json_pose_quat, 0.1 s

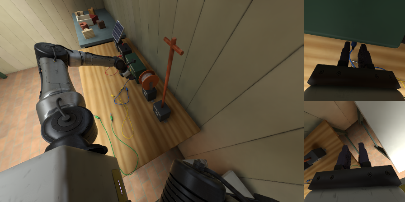R 296 -30 337, 43 -21 -88, -44 -90 0, 23. L 320 697 79, 39 1 -92, 2 -100 0, 23. Base. Head 63 57. Camera 192 62 680, 25 48 -84, 89 -45 0
{"right": {"position": [0.296, -0.030, 0.337], "rotation": [0.054, 0.945, -0.218, 0.239], "gripper": 0.023}, "left": {"position": [0.320, 0.697, 0.079], "rotation": [0.004, -0.979, -0.008, -0.201], "gripper": 0.023}, "base": [0.000, 0.000, 0.000], "head": [1.099, 1.000]}

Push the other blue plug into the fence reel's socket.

{"right": {"position": [0.296, -0.030, 0.338]}, "left": {"position": [0.310, 0.692, 0.087], "rotation": [0.017, -0.977, -0.071, -0.200]}}
